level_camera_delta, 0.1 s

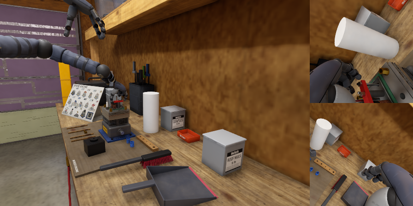R -255 -92 683, 0 100 0, 85 0 53, 96, tips 15 -12 123, 21 106 124, 4 106 125, -13 107 122, -28 104 102. L -225 238 1086, -22 90 36, -85 0 -52, 49, tips 15 -3 124, 15 -90 126, 7 -44 74, -10 -40 66, -21 -40 59. Base. Camera 482, 0 23 97, 100 -1 0

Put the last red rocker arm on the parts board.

R500500500 L500500500500500500494t500497500i500503500m500500500r500500500l500500500 B500500500
